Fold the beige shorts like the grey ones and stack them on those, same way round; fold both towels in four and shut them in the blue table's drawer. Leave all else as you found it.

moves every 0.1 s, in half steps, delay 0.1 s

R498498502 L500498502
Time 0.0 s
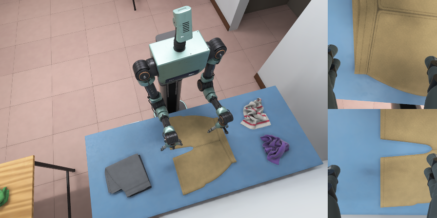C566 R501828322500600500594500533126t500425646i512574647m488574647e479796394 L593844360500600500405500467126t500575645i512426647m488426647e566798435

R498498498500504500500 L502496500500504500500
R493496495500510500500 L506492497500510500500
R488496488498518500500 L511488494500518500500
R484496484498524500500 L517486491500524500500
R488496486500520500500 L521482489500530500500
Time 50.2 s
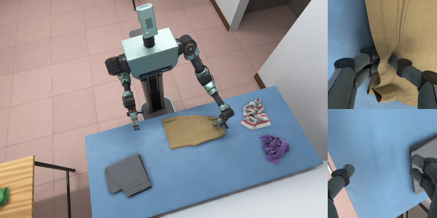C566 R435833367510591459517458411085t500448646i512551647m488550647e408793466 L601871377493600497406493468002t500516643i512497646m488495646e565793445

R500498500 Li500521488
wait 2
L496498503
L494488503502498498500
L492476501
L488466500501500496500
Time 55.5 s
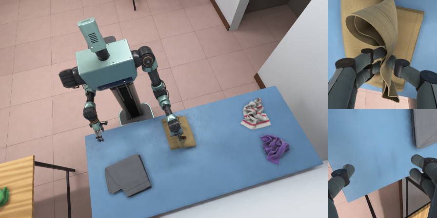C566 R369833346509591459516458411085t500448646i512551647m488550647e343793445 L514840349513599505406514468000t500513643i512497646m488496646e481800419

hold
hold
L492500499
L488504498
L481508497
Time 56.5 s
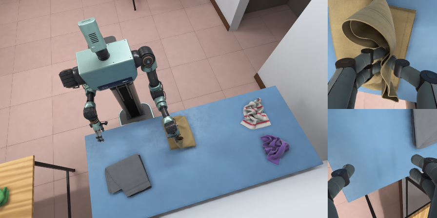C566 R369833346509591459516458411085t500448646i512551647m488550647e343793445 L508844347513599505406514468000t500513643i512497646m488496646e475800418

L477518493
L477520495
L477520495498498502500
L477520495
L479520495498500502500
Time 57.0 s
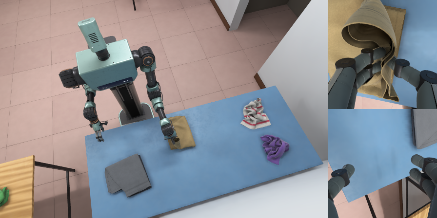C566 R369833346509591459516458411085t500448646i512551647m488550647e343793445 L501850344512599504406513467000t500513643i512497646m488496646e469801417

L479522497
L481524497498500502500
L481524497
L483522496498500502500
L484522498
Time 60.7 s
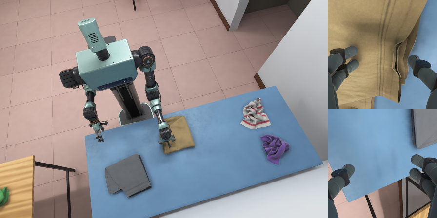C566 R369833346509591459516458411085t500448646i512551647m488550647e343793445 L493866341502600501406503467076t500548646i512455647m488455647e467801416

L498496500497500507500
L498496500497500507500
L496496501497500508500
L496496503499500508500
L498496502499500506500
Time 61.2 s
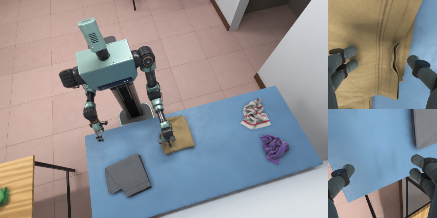C566 R369833346509591459516458411085t500448646i512551647m488550647e343793445 L492866341496600498406496467076t500547646i512454647m488454646e469801417

L498496500497500507500
L498496498497500507500
L498496500497500507500
L496496501497500507500
L498496500497500507500
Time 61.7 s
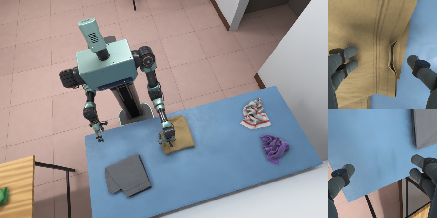C566 R369833346509591459516458411085t500448646i512551647m488550647e343793445 L491865341490599497406489467076t500547646i512454647m488454646e471801417

L498496498497500507500
L498496500499500506500
L498496500499500506500
L498498500499500504500
L498498500
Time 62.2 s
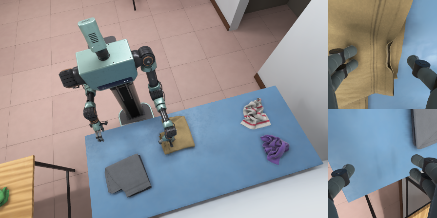C566 R369833346509591459516458411085t500448646i512551647m488550647e343793445 L491864340484599495407484468076t500547646i512454647m488454646e473801418

hold
hold
L494498499498500502500
L488498498499500506500
L481500495497500510500
L477498491495500511500
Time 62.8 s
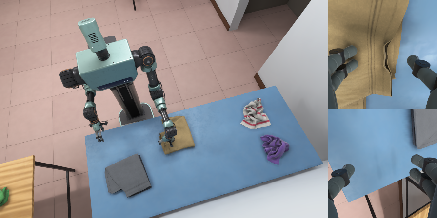C566 R369833346509591459516458411085t500448646i512551647m488550647e343793445 L489864339481598494407480468076t500547646i512454647m488454646e474801418

L473500492495500511500
L466500491497500508500
L464500491
L464498489
L464500489
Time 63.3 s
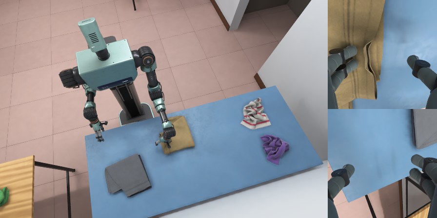C566 R369833346509591459516458411085t500448646i512551647m488550647e343793445 L481865337474596491409473468076t500547646i512454647m488454646e470801416

L466502491
L468500490
L473498494
L475492494
L481486497
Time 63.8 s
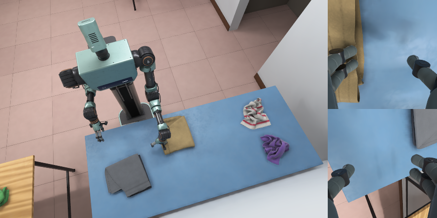C566 R369833346509591459516458411085t500448646i512551647m488550647e343793445 L474865334474596491409473469076t500547646i512454647m488454646e465800414

L485476496
L488470498
L492472499
L496476501
L505478503498506498500
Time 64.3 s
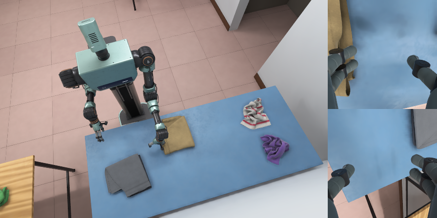C566 R369833346509591459516458411085t500448646i512551647m488550647e343793445 L470860333474596491409473468076t500547646i512454647m488454646e462800414

L515476504495512497500
L525472504495518495500
L533466505493522493500
L539460506490528489500
L542456508490530489500
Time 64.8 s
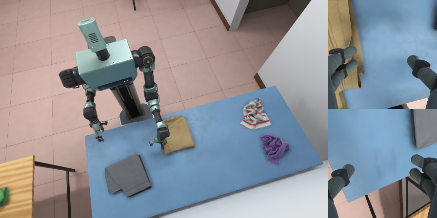C566 R369833346510591459516458411085t500448646i512551647m488550647e343793445 L475853333477597490405475480076t500547646i512454647m488454646e464800414

L542454508490530489500
L541456506492528489500
L537458507492528489500
L535460507493526491500
L529468506493520493500
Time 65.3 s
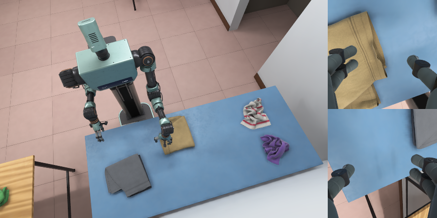C566 R369833346509591459516458411085t500448646i512551647m488550647e343793445 L486841335484598487402485510076t500547646i512454647m488454646e471800416

L521476505495514495500
L510488503497508496500
hold
hold
L498498502
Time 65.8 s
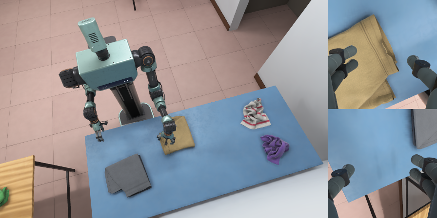C566 R369833346509591459516458411085t500448646i512551647m488550647e343793445 L490838335486598486402489519076t500547646i512454647m488454646e473800416

B500501500
B500507500
B500519500
B500533500
B500546500
B500555500
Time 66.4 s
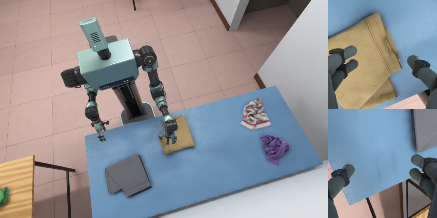C566 R376833348510591459516458411085t500448646i512551647m488550647e355793449 L497837338487598486402490519076t500547646i512454647m488454646e484800420

B500563500
B500566500
B500565500
B500562500
B500554499
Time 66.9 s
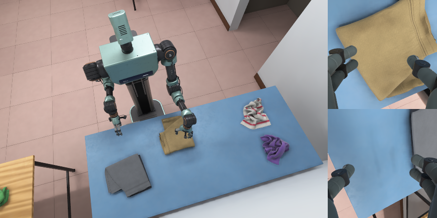C566 R406833358509591459516458411085t500448646i512551647m488550647e379793458 L527838348486598486402489519076t500547646i512454647m488454646e509800429

B500545500
B500533500
B500519500
hold
hold
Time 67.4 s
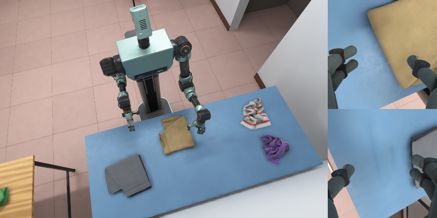C566 R427832366509591459516458411085t500448646i512551647m488550647e399793465 L547838355486598486402489519076t500547646i512454647m488454646e529800435

hold
hold
hold
hold
hold
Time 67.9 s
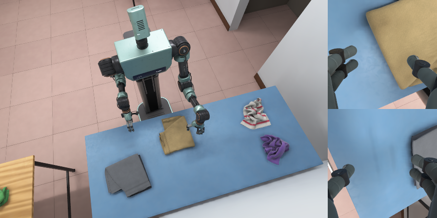C566 R425833365510591459516458411085t500448646i512551647m488550647e399793465 L546837354487598486402489519076t500547646i512454647m488454646e529800435

hold
hold
hold
L500498500500506500500t500497500i500502500m500503500
L502500498498514498500t500489500i500511500m500511500
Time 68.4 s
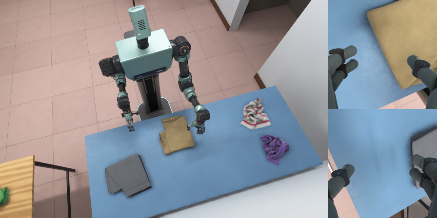C566 R425833365509591459516458411085t500448646i512551647m488550647e399793465 L546838354486598486402489519076t500547646i512454647m488454646e529800435

L501502494498524498500t500488500i500512500m500512500
L499502492497530496500t500489500i500511500m500511500
L499502490497534496500t500493499i500505499
L500502488497536496500t500498500i500503500m500502500
L500502488495538497500t500492498i500507499m500506499
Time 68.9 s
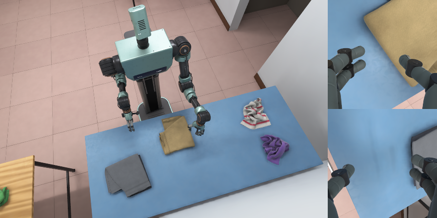C566 R425833365509591459516458411085t500448646i512551647m488550647e399793465 L546839352486598488410492542048t500533645i512467646m488468646e530799432

L501504490495536497500t500484496i500513498m500512498
L501504492495536497500t500501500i500500501m500500501
L501504492497538496500t500507502i500496501m500496501
L499504490497538496500
L499504490497538496500i500497500
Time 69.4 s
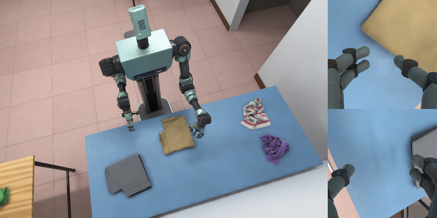C566 R425833365509591459516458411085t500448646i512551647m488550647e399793465 L547840349485598490429496570043t500530645i512471647m488470647e530797428

L499506492497536496500
L499506494495538497500
L499506494495538497500
L501504492497536496500
L501506492497536496500
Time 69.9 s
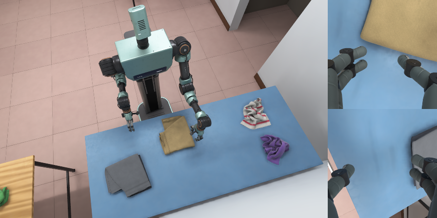C566 R425833365509591459516458411085t500448646i512551647m488550647e399793465 L547842347485599492456500590046t500532646i512469647m488469647e530796425

L499506494495536497500
L499506494495538497500
L499506496497538496500
L499506496497538494500
L499508496495536497500
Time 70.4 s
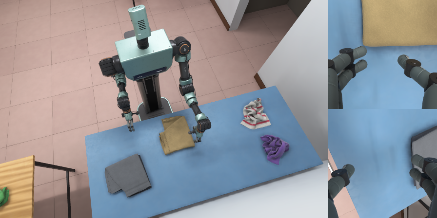C566 R425833365509591459516458411085t500448646i512551647m488550647e399793465 L547844345486599495485503599046t500532646i512469647m488469647e530795423

L499508496495536497500
L500508498495536497500
L499506496496538499500
L499508496496538499500
L500508498494536499500
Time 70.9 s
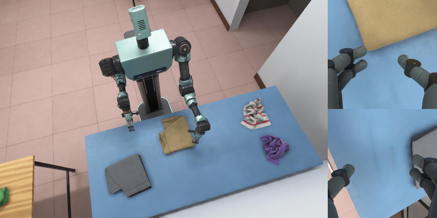C566 R425833365509591459516458411085t500448646i512551647m488550647e399793465 L547847344487599496522507597046t500532646i512469647m488469647e530794421

L500510498494536499500
L500510498494536499500
L500510498495538497500
L500512498495538497500
L498512498494538499500
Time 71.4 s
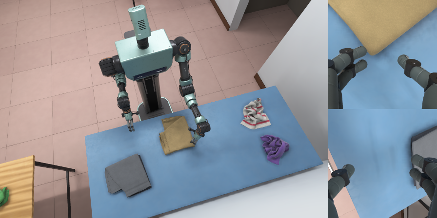C566 R425833365509591459516458411085t500448646i512551647m488550647e399793465 L547850343487599496552510584046t500532646i512469647m488469647e530793421

L500510498494536499500
L500512498496536499500
L500512498496536499500
L498512498494538499500
L500512500493538497500
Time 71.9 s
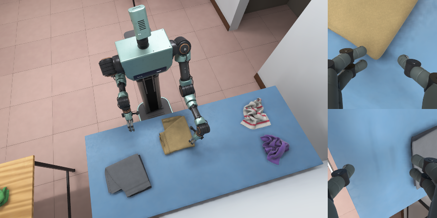C566 R425833365509591459516458411085t500448646i512551647m488550647e399793465 L547853342487599496575513565046t500532646i512469647m488469647e530793420

L500512500493536497500
L498512502496534499500
L498510500496532499500
L500508500496526499500
L500506502498520498500
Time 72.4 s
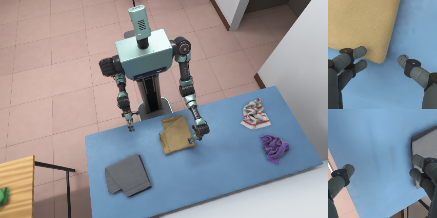C566 R425833365509591459516458411085t500448646i512551647m488550647e399793465 L547856341487599495592514537046t500532646i512469647m488469647e530793419

hold
hold
L498498500
hold
hold
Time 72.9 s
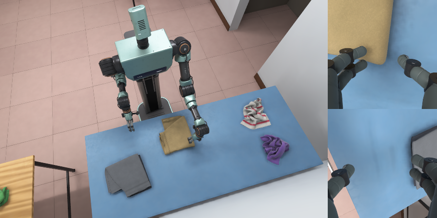C566 R425833365509591459516458411085t500448646i512551647m488550647e399793465 L547858341487599496595514529046t500532646i512469647m488469647e530792419

L498504502
L498510502
L498516502
L498520502
L498524502
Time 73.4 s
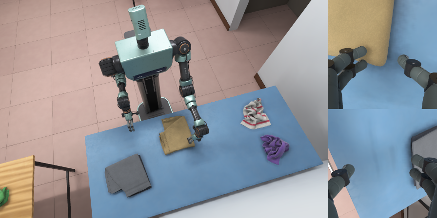C566 R425833365509591459516458411085t500448646i512551647m488550647e399793465 L547860341487599496595514529046t500532646i512469647m488469647e530792419

L496526503
L498526502
L498524502
L500524502
L500522502
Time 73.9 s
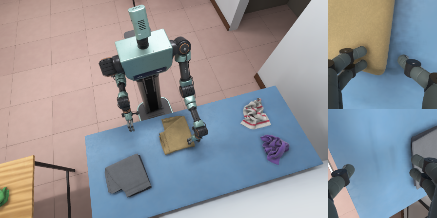C566 R425833365509591459516458411085t500448646i512551647m488550647e399793465 L546867341487599496595514529046t500532646i512469647m488469647e531791418

L500518502
L500512502
L498506502
hold
hold
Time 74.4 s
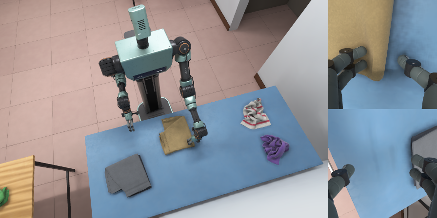C566 R425833365509591459516458411085t500448646i512551647m488550647e399793465 L546870341487599495595514529046t500532645i512469646m488469647e531791417

Lm500499500
Lt500496500i500504500m500504500
Lt500495500i500505500m500505500
L494504501t500495500
L494504501t500495500i500505500m500505500
L494504501500500500500t500495500i500505500m500505500
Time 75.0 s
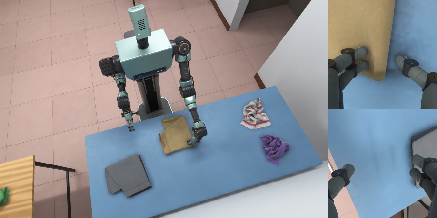C566 R425833365509591459516458411085t500448646i512551647m488550647e399793465 L546871341487599495595514529040t500528645i512471646m488472646e531791417

Lt500495500i500504500m500505500
L496502503t500495500i500504500m500504500
L496502503t500495500i500504500m500504500
L494504501t500495500i500504500m500504500
Lt500495500i500504500m500504500
